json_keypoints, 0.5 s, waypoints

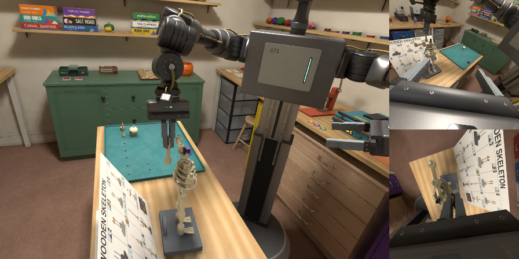R 685 -221 385, 16 15 -98, 67 -74 0, 7. L 527 183 467, -13 -95 -28, -99 13 0, 110. Base. Camera 1179 77 726, -81 -36 -45, -44 89 8
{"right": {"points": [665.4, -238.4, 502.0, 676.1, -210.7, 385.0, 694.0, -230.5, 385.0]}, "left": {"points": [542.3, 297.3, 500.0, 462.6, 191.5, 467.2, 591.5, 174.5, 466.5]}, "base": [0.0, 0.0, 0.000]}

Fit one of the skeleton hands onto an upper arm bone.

{"right": {"points": [694.5, -152.7, 550.8, 707.0, -129.9, 433.2, 719.7, -145.4, 433.2]}, "left": {"points": [541.5, 297.5, 500.2, 461.8, 191.6, 467.5, 590.7, 174.6, 466.9]}, "base": [0.0, -0.2, 0.000]}
